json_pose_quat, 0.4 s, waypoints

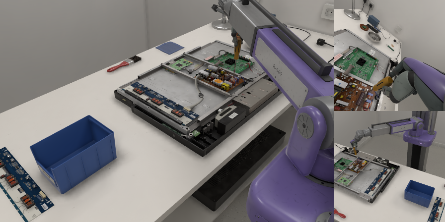R 607 -464 1049, 1 2 -100, -16 -99 -2, 2, tips 16 31 121, 16 63 122, 7 32 70, -8 29 65, -17 31 57. Camera -45 626 1596, 57 -56 -59, -71 -70 -2
{"arm": {"position": [0.607, -0.464, 1.049], "rotation": [0.011, -0.997, 0.081, -0.005], "gripper": 0.002, "thumb": [0.016, 0.031, 0.121], "index": [0.016, 0.063, 0.122], "middle": [0.007, 0.032, 0.070], "ring": [-0.008, 0.029, 0.065], "little": [-0.017, 0.031, 0.057]}}

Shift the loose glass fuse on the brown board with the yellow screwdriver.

{"arm": {"position": [0.607, -0.466, 1.048], "gripper": 0.000, "thumb": [0.019, 0.062, 0.106], "index": [0.022, 0.029, 0.107], "ring": [-0.008, 0.029, 0.064], "little": [-0.016, 0.031, 0.058]}}
